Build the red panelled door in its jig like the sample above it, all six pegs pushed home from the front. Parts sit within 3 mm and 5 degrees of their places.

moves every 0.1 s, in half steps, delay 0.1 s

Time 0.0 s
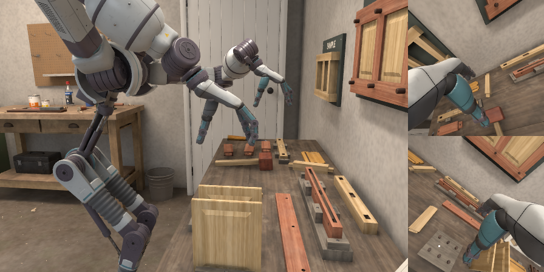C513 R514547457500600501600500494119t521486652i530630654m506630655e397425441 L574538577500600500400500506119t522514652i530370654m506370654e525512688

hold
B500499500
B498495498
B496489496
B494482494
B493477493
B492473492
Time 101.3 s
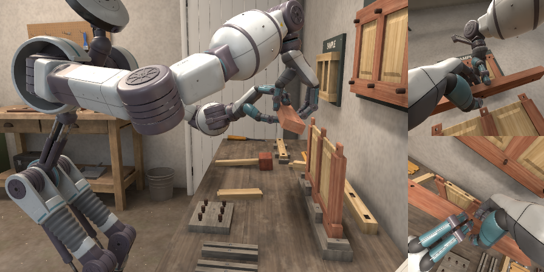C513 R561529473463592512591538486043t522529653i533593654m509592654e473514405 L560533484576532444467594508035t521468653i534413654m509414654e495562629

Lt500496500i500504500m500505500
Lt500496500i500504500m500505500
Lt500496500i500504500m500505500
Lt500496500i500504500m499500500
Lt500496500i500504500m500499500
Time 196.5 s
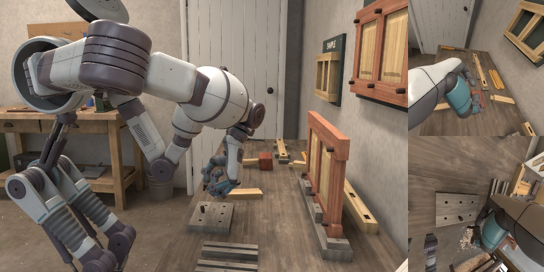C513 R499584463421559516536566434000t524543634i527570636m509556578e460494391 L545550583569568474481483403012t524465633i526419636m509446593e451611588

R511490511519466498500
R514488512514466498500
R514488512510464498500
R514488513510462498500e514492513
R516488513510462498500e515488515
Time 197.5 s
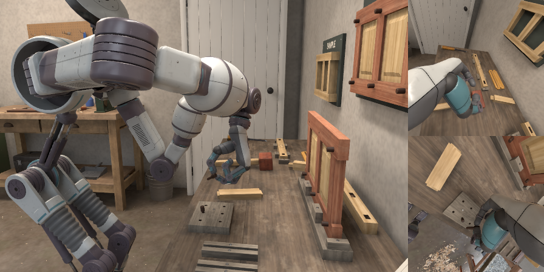C513 R506579467425562475566573484000t524543634i530569636m509556578e464493395 L545550583569568474481483403012t524465633i526419636m509446593e451611588

R514488512510462498500e504492505
R514488512510462498500e505488507
R511488511510462498500
R511488511510460498500
R512488508510462498500
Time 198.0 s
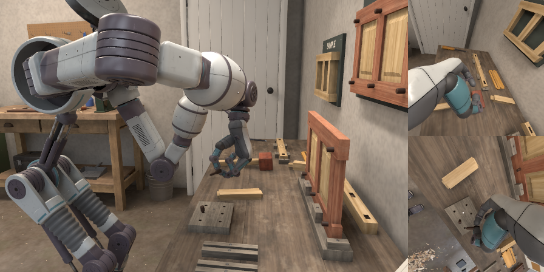C513 R510576469438566456568572513000t524543634i530569636m509556578e464491396 L545550583569568474481483403012t524465633i526419636m509446593e451611588

R510488509509462501500
R512488508509462501500
R513488510510462498500e497492499
R513488510508462499500e497490497
R510488509506462498500e497490499
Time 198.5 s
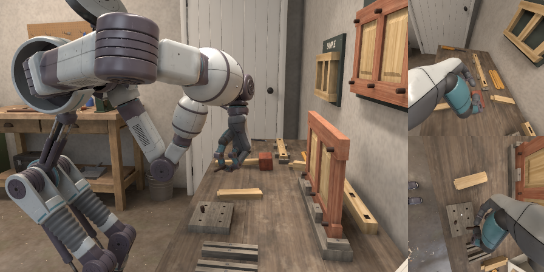C513 R514573470456570443559570541000t524543634i530569636m509556578e464490396 L545550583569568474481483403012t524465633i526419636m509446593e451611588

R512490508503460497500 Le500500500
R514490507498460496500
R514494507497462497500e508490509
R517486508496462495500t503511496i500489493
R517488508496460495500
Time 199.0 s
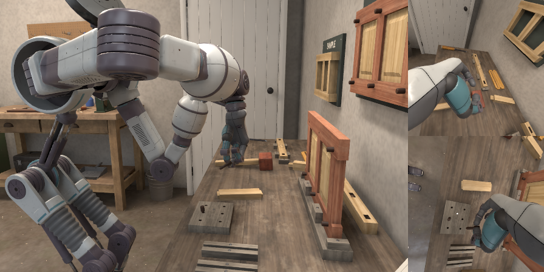C513 R518570472478570433546569557000t524543634i530569636m509556578e465489397 L545550583569568474481483403012t524465633i526419636m509446593e451611588

R514492507495460498500
R515490505494460496500
R515492505494462496500
R515490505496462495500e497488499
R515490505496460495500e497486499
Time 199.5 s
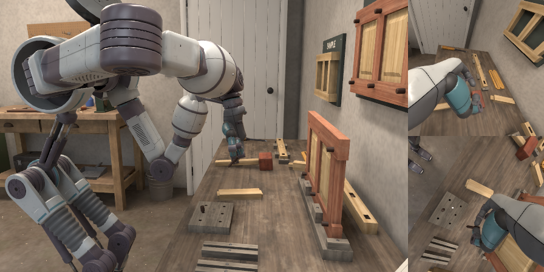C513 R524567473508567426524571567000t525542635i528569636m509556578e466486398 L545551583569568474481483403012t524465633i526419636m509446593e451611588

R515490505496460495500
R515490505494460496500
R515490505494462496500
R514490503497462497500
R516490502497460497500
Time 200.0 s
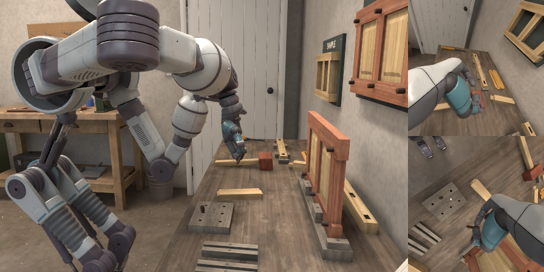C513 R529565474536563431503573568000t525542635i528569636m509556578e464484397 L545551584569568474481483403012t524465633i526419636m509446593e451611588

R516492502496460495500e487488490
R514492503494460496500e486486488
R516490502494462496500
R515492500494462496500
R517490499496462495500
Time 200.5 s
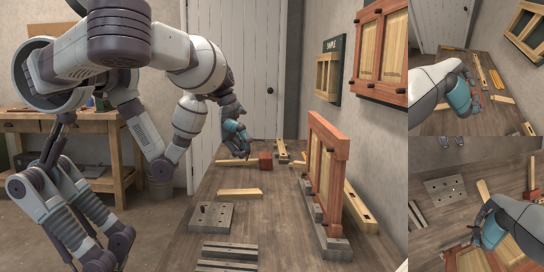C513 R533562475557559443485576563000t525542635i528569636m509556578e462482395 L545551584569568474481483403012t524465633i526419636m509446593e451611588

R520492500493460494500
R522492500491462493500
R523492499488464492500
R526492500485464491500e495490498
R526492500485464489500e496490500
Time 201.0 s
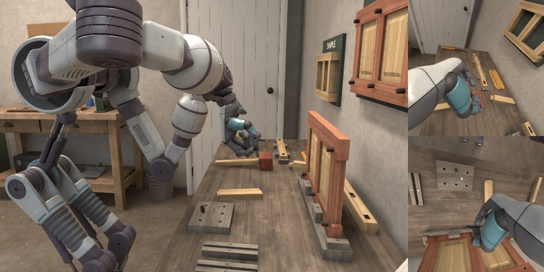C513 R540560476577551461470582549000t525542635i528569636m509556578e458482392 L545550583569568474481483403012t524465633i526419636m509446593e451611588

R526492500485464489500e492488497
R525494498485464491500 Le504502498
R528490499485464491500
R528490499485464489500
R525496498485464491500
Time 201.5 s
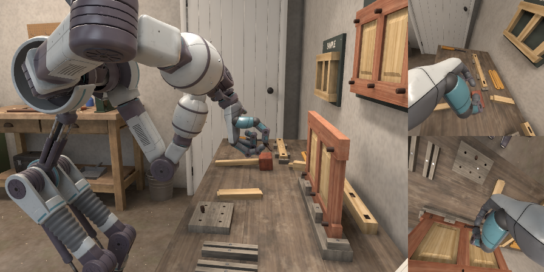C513 R548557477591539484466591524000t525542635i528569636m509556578e456479391 L545550583569568474481483403012t524465633i526419636m509446593e451611587

R529492496485464491500
R526492495485468491500
R516496497491480493500
hold
R501498502
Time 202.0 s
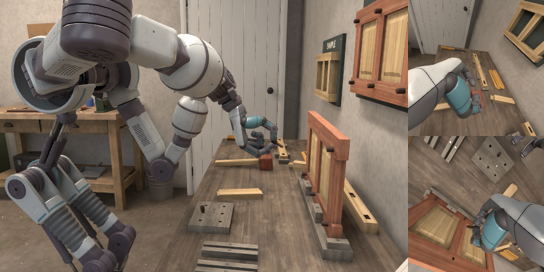C513 R553556477595532501468594507000t525542635i528569636m509556578e454479389 L545550583569568474481483403012t524465633i526419636m509446593e451611587

hold
hold
hold
R513498499494484496500
R523494497488470492500
R529492496485464491500
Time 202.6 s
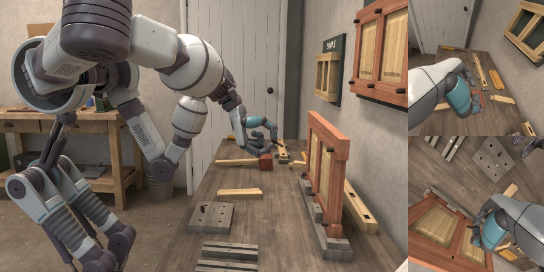C513 R554555477595532504468595505000t525542635i528569636m509556578e453479389 L545550584569568474481483403012t524465633i526419636m509446593e451611588

R529492496485464491500
R532490497485464491500
R532490497485464489500e489488494
R532490497485464489500
R532490497485466489500
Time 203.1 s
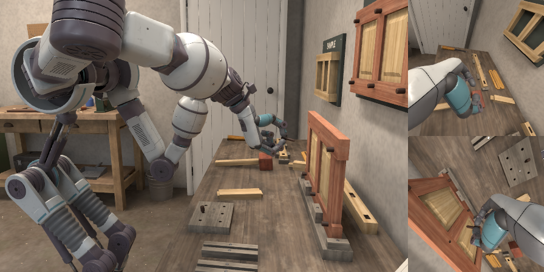C513 R562552478591526532480596481000t525542635i528569636m509556578e450477387 L545550583569568474481483403012t524465633i526419636m509446593e451611588

R532492497485466491500
R533492497488470492500
R539492494491476493500
R539496494494484496500
R534498494
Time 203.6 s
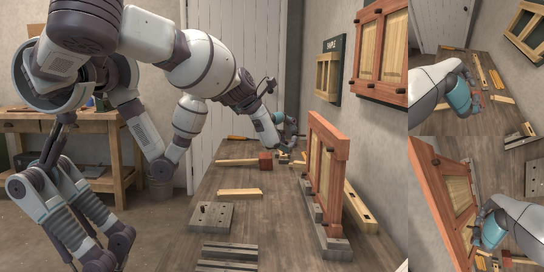C513 R570550478583524551492594468000t525542635i528569636m509556578e450475388 L545550583569568474481483403012t524465633i526419636m509446593e451611588

R524500496
R512500497
hold
hold
hold
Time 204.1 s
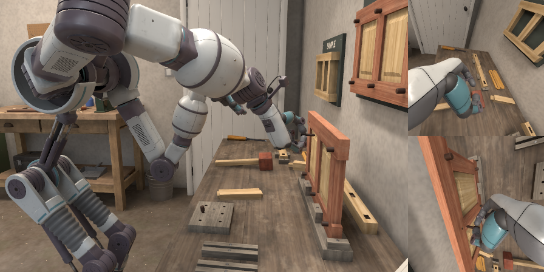C513 R575550477581524553494594467000t525542635i528569636m509556578e452475389 L545550583569568474481483403012t524465633i526419636m509446593e451611588

R504498500499496498500
R508496499499492498500e498492501
R510496498499488498500e498492501
R511494500499488498500e498492501
R510498498499490498500
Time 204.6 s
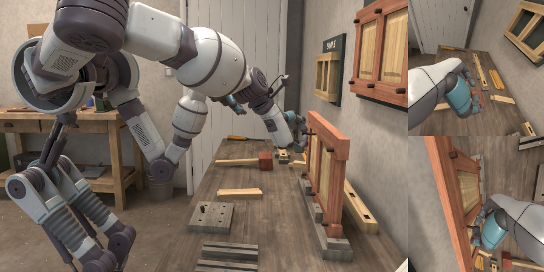C513 R576549477579524557497594466000t525542635i528569636m509556578e452474389 L545550583569568474481483403012t524465633i526419636m509446593e451611588

R512498497
R510500498
R508500499
R504500500t502512494i501490494
hold
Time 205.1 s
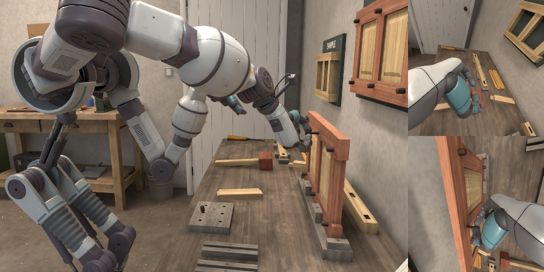C513 R579549477576523561499594465000t525542635i528569636m509556578e453474390 L545550583569568474481483403012t524465633i526419636m509446593e451611587

R500500500
hold
R502500499
R506500498501500502500
R510498498
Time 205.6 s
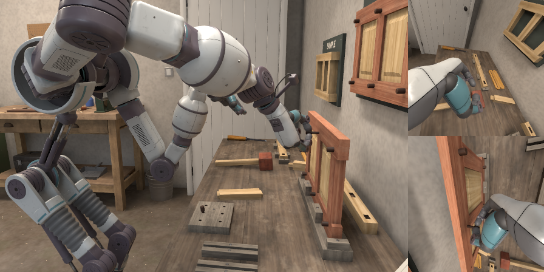C513 R579549477576523560499594465000t525542635i527569636m509556578e453474390 L545550583569568474481483403012t524465633i526419636m509446593e451611588

R513498499502500504500
R515498500502500506500e513488514
R514498503501500506500e518452532
R513496499500500504500e518418547
R509496496e512434538
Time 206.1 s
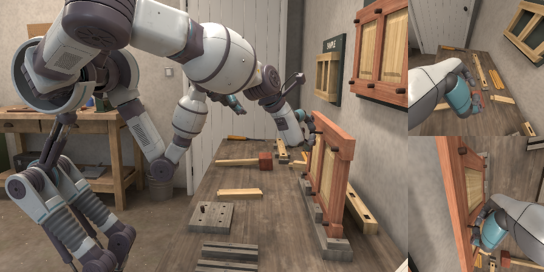C513 R582549477575525561495594467000t526542635i527569636m509556578e456465396 L545550583569568474481483403012t524465633i526419636m509446593e451611587

R505498496e503470516
Re502496504
hold
hold
R504500498e502492506
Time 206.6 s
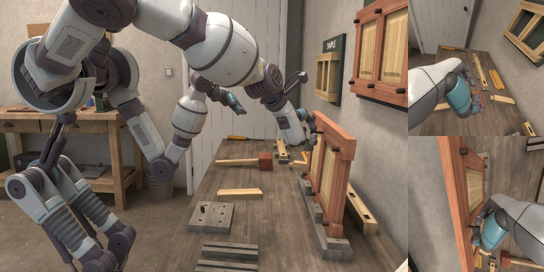C513 R583548476575526561495594467000t525543634i527569636m509556578e457462398 L545550583569568474481483403012t524465633i526419636m509446593e451611588

Re504488509
R506500498
Re501508497
R504500500
hold
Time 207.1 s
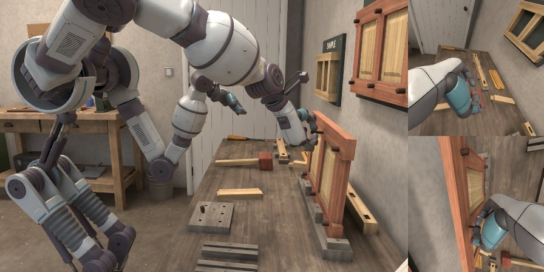C513 R583548476575526561495594466000t525543634i527569636m509556578e457460399 L545550584569568474481483403012t524465633i526419636m509446593e451611588

hold
R502500499
R499500498t501508496i502492495
R491502499499502494500t500503499i501497499e494506492
R481504502498500490500t500499500i500501500e487508484
